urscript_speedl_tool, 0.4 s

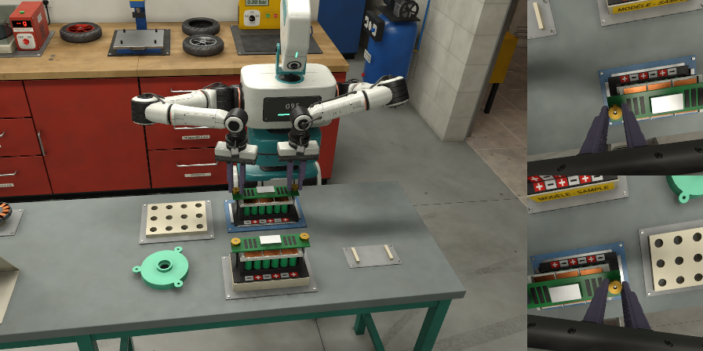R -52 975 1282, 0 100 0, -99 0 15, 24. L 144 977 1310, 0 100 0, -99 0 -14, 25. Base. Camera 1094, 2 58 81, 100 -4 0

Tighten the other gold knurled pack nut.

speedl(in_tool([0.000, 0.000, 0.000, -0.02, -0.01, 1.98]), a=5) # right
rq_move(224) # right
speedl(in_tool([0.001, -0.001, 0.000, -0.01, 0.01, 1.98]), a=5) # left
rq_move(222) # left
set_base([0.000, 0.000, 0.000])
